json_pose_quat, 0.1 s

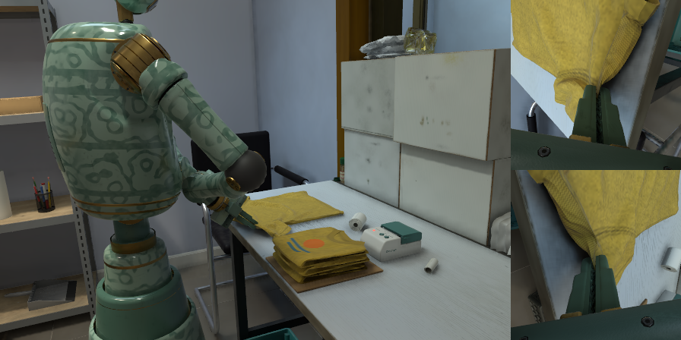R 341 -66 781, 74 1 -67, 67 14 73, 2. L 338 190 780, 74 0 -67, -67 13 -73, 3. Base. Camera -53 -1160 1228, 34 91 -24, 93 -37 -6
{"right": {"position": [0.341, -0.066, 0.781], "rotation": [0.302, 0.599, 0.691, 0.268], "gripper": 0.002}, "left": {"position": [0.338, 0.190, 0.780], "rotation": [0.303, -0.602, 0.689, -0.267], "gripper": 0.003}, "base": [0.000, 0.000, 0.000]}

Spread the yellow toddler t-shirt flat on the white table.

{"right": {"position": [0.341, -0.066, 0.780], "rotation": [0.299, 0.601, 0.690, 0.271], "gripper": 0.017}, "left": {"position": [0.338, 0.190, 0.781], "gripper": 0.018}}
